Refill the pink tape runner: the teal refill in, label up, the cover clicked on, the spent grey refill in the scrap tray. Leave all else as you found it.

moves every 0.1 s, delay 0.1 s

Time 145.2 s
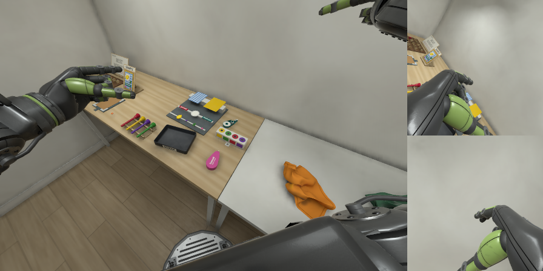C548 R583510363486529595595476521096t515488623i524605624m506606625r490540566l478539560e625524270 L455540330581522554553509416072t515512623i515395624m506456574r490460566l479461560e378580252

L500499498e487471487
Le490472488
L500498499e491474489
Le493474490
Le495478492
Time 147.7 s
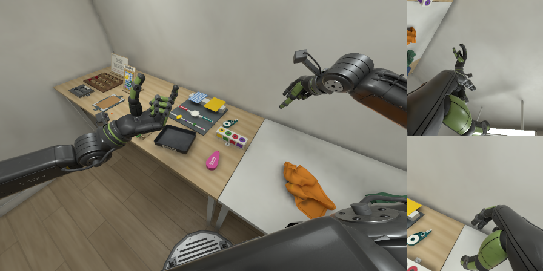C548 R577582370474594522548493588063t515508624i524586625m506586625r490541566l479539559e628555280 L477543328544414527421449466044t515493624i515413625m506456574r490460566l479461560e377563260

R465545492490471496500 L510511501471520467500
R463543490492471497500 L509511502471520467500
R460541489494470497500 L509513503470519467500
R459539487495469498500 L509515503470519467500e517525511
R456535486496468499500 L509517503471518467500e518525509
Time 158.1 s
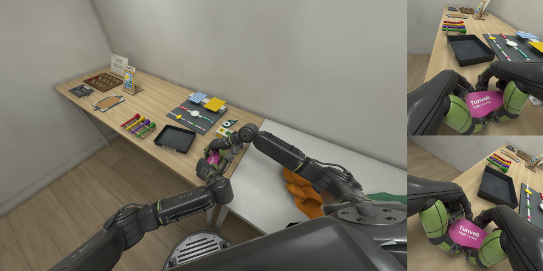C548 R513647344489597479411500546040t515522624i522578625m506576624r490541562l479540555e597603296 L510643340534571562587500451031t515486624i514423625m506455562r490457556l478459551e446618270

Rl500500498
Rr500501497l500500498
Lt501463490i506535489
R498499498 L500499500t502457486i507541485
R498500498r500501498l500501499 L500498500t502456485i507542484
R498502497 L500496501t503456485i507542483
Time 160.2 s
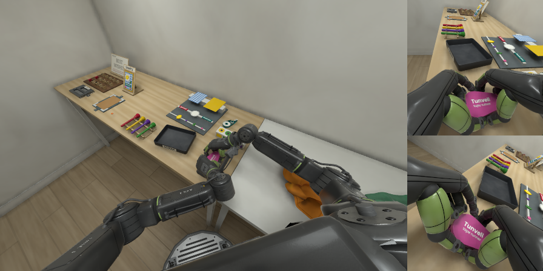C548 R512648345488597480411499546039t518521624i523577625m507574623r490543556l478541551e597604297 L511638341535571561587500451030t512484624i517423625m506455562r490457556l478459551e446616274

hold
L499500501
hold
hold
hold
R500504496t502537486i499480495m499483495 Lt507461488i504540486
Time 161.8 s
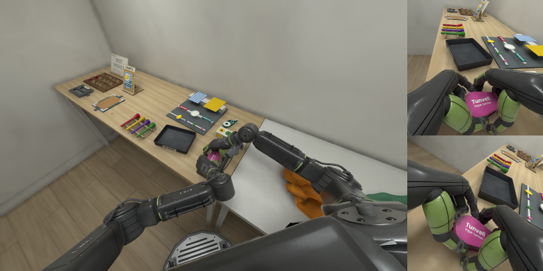C548 R513647343489597478411500546068t516506624i523592625m507587625r490540563l478540555e597603296 L511638341535571561587500451031t516485624i515423625m506455562r490457556l478459551e446616273

R501491502498500501500t500505500i500494500m499496500r500500504l501499504 L498493498
R502483504493501504500i500494500r500501500 L496488492t501469492i504531491
R503479505486502508500t500501500i500499500m500499499r500500497 L492486485
R503482503480502511500t500508500i500495500m500496499l501500500 L485489476
R501488500478502513500t500517499i500491500m500492499r500500497l501500498 L476492471e476505491
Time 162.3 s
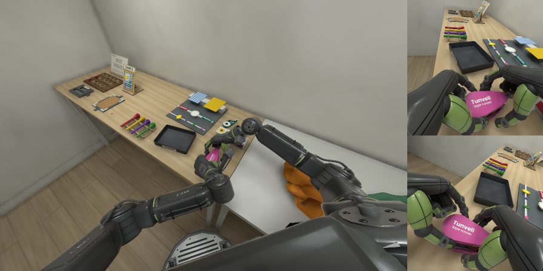C548 R514640345481592465412500548058t515511624i524585625m506583625r490540567l479539559e597601298 L508633337535571561587500451031t515485624i517423626m506455562r490457556l478459551e444616273

R499492498483502510500t501522497i499489500m500489499r500500497l501500497 L464494479e465502491
R499496498489501506500t500495500i500501500m500502501r501500500l500500501 L455493491e458498491
R500498499495501503500m500506501r500500501 L452493502e457494492
R500499499l500500502 L456493507e461491493
R500499499500500500500l500500501 L468495507e472492495
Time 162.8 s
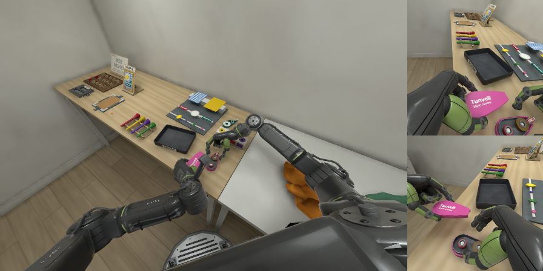C548 R514637344468578446414499550051t515515624i523581625m506581625r490540566l479539559e594603299 L488630331535571561587500451031t515485624i517423626m506455562r490457556l478459551e425616267

L481496505501500500500e483494497
L491498502
hold
Lt504469492i501531491
R499499498
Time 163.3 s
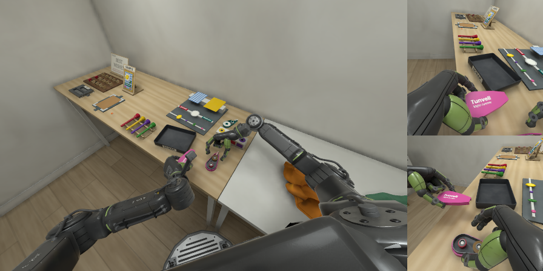C548 R514637344468578446413500550055t515512624i524582625m506582625r490540566l479539560e594603299 L481629332535571561587500450031t515485624i517423626m506455562r490457556l478459551e417613265

hold
hold
L500499498
hold
hold
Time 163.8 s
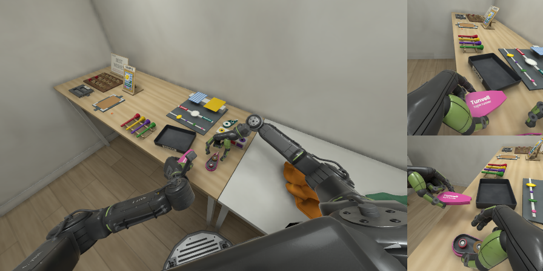C548 R514637344468578446413500550055t515512624i524582625m506582625r490540566l479539560e594603299 L481629332535571561587500451031t517485624i513423625m506455562r490457556l478459551e417614265

hold
Rt500499500i500501500m500499500 Lt500469493
Rt499494501i498507501m499489495
Rt499486501i495513501m499470479
Rt500481499i493519499m500465461
Rt501482498i494516498m500474459
Rm501489473
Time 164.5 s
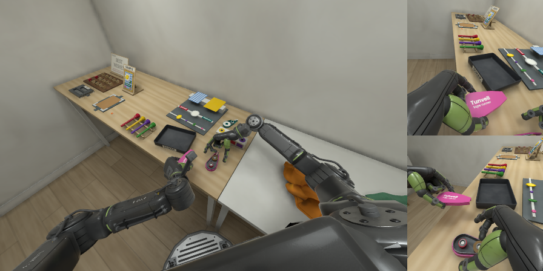C548 R514637344468578446413500550062t515496625i518599626m505549597r490540566l479539560e594603299 L481629332535571561587500451031t516486624i514423625m506455562r490457556l478459551e417614265

Ri498504499
Rm500499494 Lt500468492
Rm500500495
hold
L499499498
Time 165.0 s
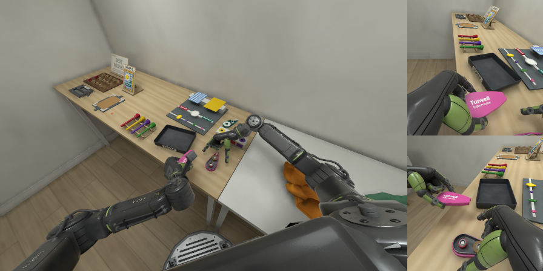C548 R514637344468578446413500550071t515488623i515605624m506543575r490540566l479539560e594603299 L481629332535571561587500451031t514485624i514423625m506455562r490457556l478459551e417614265

hold
hold
R499499499t500513501i500485502
R498500498t500516501i500483502
R498501497i500485501
R497501495t500511500i500489500
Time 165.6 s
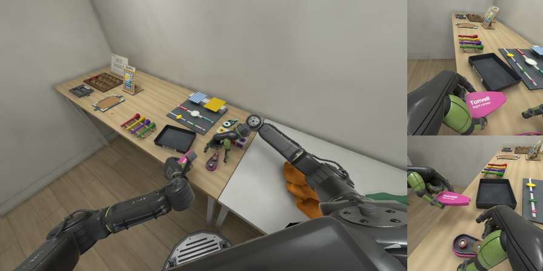C548 R514637344468578446413500550055t516498625i515594626m506543574r490540566l479539560e594603299 L481629332535571561587500451031t513485624i514423625m506455562r490457556l478459551e417614265

R497502494t500504500i500500499
R496503493t500508500i500495500m500500499r500500499l500500499
R495504493500501499500i500496500m500501500r500500501l501500500
R495505493r500500501
R495506493t500499500i500499500m500500501l500500501
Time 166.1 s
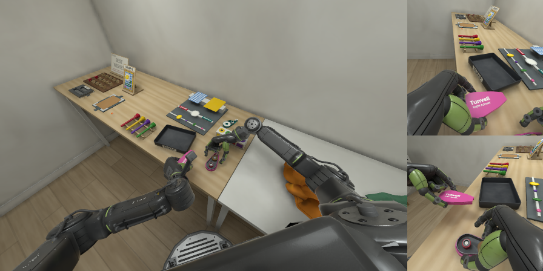C548 R512639341468578446414500550038t515510624i515584625m506543574r490540566l479539559e594604298 L481629332535571561587500451031t513485624i514423625m506455562r490457556l478459551e417614265

R496507493t500504500i500496500m500500499r500500499l500500499
R497507494t500502500i500498500m500499500r500500499l500501500
R498507496t500503500i500496500l500500499
R498506498t500499500i500499500m500500501l500500501
R499505499t499500500i499500500
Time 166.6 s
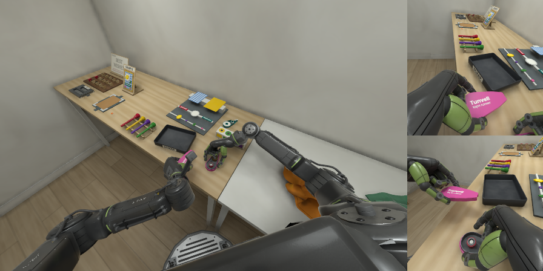C548 R510643339468578446414500551032t515514624i515579626m506543574r490540566l479539559e594606296 L481629332535571561587500451031t513485624i514423625m506455562r490457556l478459551e417614265

R500503499i500501500
R500502499t500501500
hold
hold
R499499499t500504500i500496500
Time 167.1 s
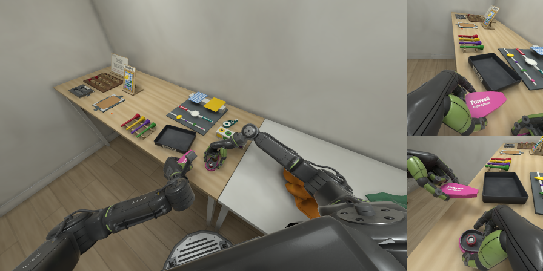C548 R510645339469578446414500551032t515514624i515580626m506544575r490540566l478539560e594606296 L481629332535571561587500451031t513485624i514423625m506455562r490457556l478459551e417614265

Ri500495500m500500499l501500499
Rt500504500i500496500m501500500l501500500
Rt500504500i500496500m500500499l500500499
Rt500507499i500493499m500500497r500500497l500500498
hold
Rt501508499i501492499m500500497r500500497l501501497
R500502499t501506499i501495499m500500497r500500497
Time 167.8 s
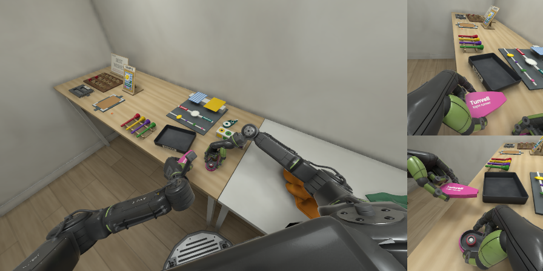C548 R510645339469578446414500551026t515518624i515575625m506544572r490540564l479539558e594607296 L481629332535571561587500451031t513485624i514423625m506455562r490457556l478459551e417614265

R500505499i501494499m500500497l501501498
R499505499t499508499i500493499m500500497r500501497l500500498
Rm500500497l500500498
R500504498m500500497r500501498l500500498
R500504498r500501498l500501498
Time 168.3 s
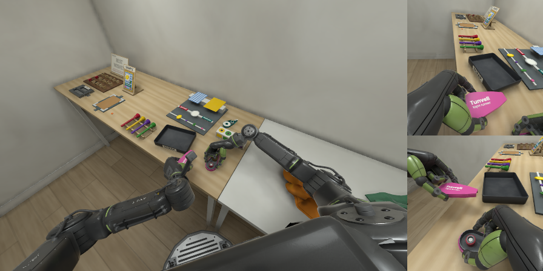C548 R510646339468578446414500551026t516518624i516574625m506544567r490541560l479540555e593607296 L481629332535571561587500451031t513485624i514423625m506455562r490457556l478459551e417614266

hold
hold
R500501498m500501499r500501499
R500498498
R500489498
R499479500
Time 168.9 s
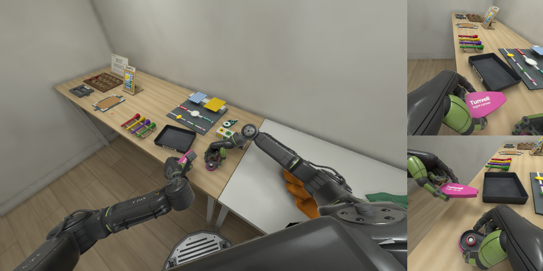C548 R510645339468578446414500551026t515518624i515575625m506545565r490542558l478541553e593607296 L481629332535571561587500451031t513485624i514423625m506455562r490457556l478459551e417614265

R496468508500503500500
R493465518500506500500
R487472533500509500500
R481482544500511500500
R473490546500513500500
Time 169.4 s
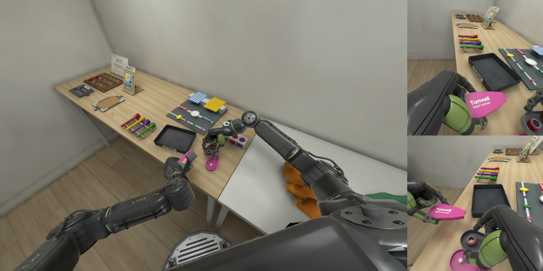C548 R506631350463578449419500559026t514518624i515575625m506545565r490542557l478541553e592603302 L481629332535571561587500451031t513485624i514423625m506455562r490457556l478459551e417614266

R466495542500515500500
R457498532501515500500
R449501522501514500500 Lt501469492
R445504513501513501500
R445509508501513500500
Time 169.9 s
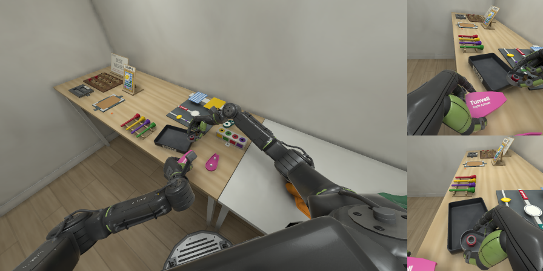C548 R484630368452578460436501577026t514518624i515575625m506545565r490542557l478541553e574603312 L481629332535571561587500451031t513485624i514423625m506455562r490457556l478459551e417614265

R453518505501511500500
R463525503500508500500
R479528500500505500500
R492525499
R499518499
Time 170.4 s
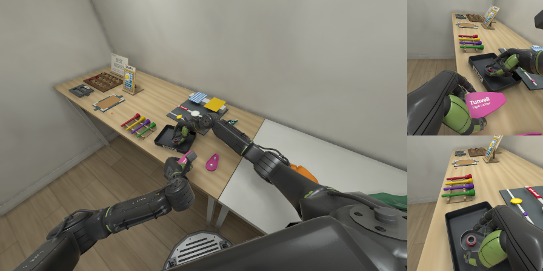C548 R466641371447578467448500585026t514518624i515575625m506545565r490542557l478541553e558606312 L481629332535571561587500451031t512485624i514423625m506455562r490457556l478459551e417614265

R500509499
hold
R500500499
Lt504469493
hold
Rt500505499i501494499 Lt504470493i505530492
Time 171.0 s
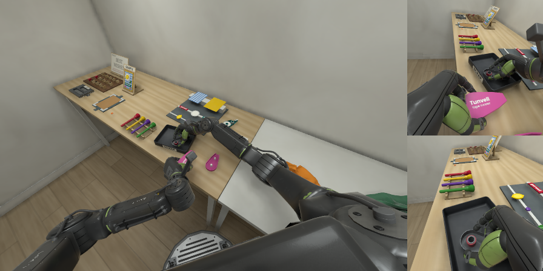C548 R465645371446578468448500586026t514518624i515575625m506545565r490542557l478541553e556608311 L481629332535571561587500451031t512485624i514423625m506455562r490457556l478459551e417614265

Rt500502500i500498500 Lt504471494i505528493
Rt500499500i500501500 Lt503473494i504527494
Rt500497500i500503500 Li503526494
Rt500495500i500505500 Lt503474495i503525494
Lt503475495
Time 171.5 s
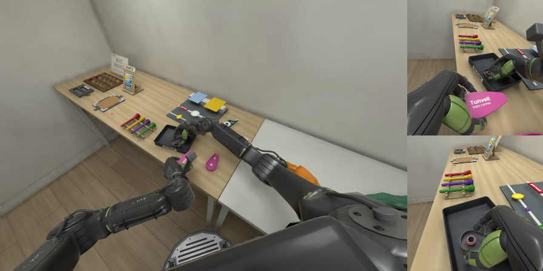C548 R465645371447578468448500586029t514517624i515577625m506545565r490542557l478541553e556608311 L481629332535571561587500451031t512485624i514423625m506455562r490457556l478459551e417614265

Rm500499503r500500502l500500502
Rm500500506r500500504
R500498498m500500506r500499504l501497503 Lt504476495i502525494
R500495498t501500500m500500506l501498503
R501490499m500499504r500500502l500499503
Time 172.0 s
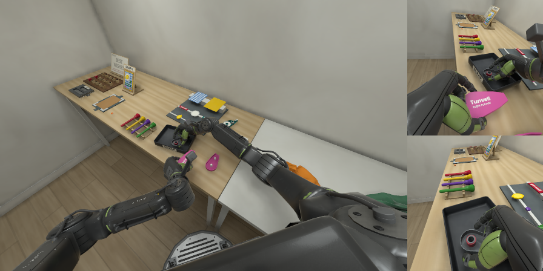C548 R465645371447578468448500586034t514513624i515581625m506544570r490542561l478540555e556608311 L481629332535571561587500451031t513485624i516423625m506455562r490457556l478459551e417614265

R502480501r500500502l500500502
R506471502501501500500m500500502l500500502e510490508
R517466506501503499500r499500502
R529467511500505498500t500497500i501503500l500500502
R540472517501506497500r500500502
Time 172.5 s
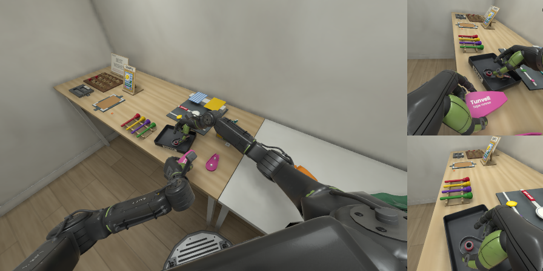C548 R469635372446579469450500587034t515513624i515581625m506544574r490541564l479539558e561604313 L481629332535571561587500451031t514485624i515423625m506455562r490457556l478459551e417614265

R547480520501507497500i500503500r500499501
R551486523501508497500
R552491523501509496500r500499501
R553494524501509496500
R554497524501509496500
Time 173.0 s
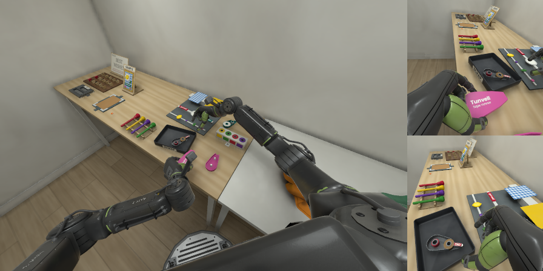C548 R493625384447582478463501593039t515510624i515584625m506544574r490541565l478539560e575599314 L481629332535571561587500451031t514485624i515423625m506455562r490457556l478459551e417614265

R555499524501509496500
R554501524501509496500
R553504524501509496500
R552507523502509496500
R547514521502508496500
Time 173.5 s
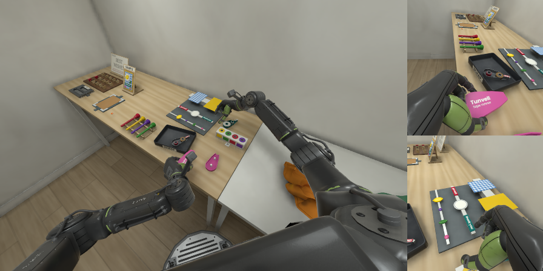C548 R523626399451586488479501598039t515510624i515584625m506544574r490540566l478539560e585594313 L481629332535571561587500451031t514485624i515423625m506455562r490457556l478459551e417614265

R540519517501507496500
R524518510
R510515504501502499500
R502508501
R500502499
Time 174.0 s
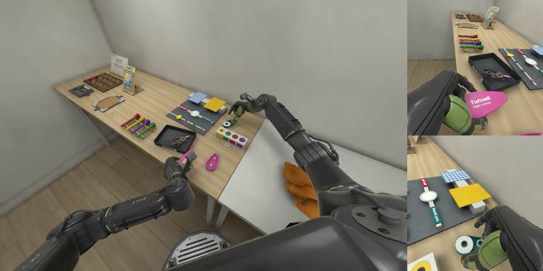C548 R540635407454588494489500599039t515510624i515584625m506544574r490540566l478539560e586594313 L481629332535571561587500451031t514485624i515423625m506455562r490457556l478459551e416614265

hold
hold
R497501499
R494505499e498500502
R489511498
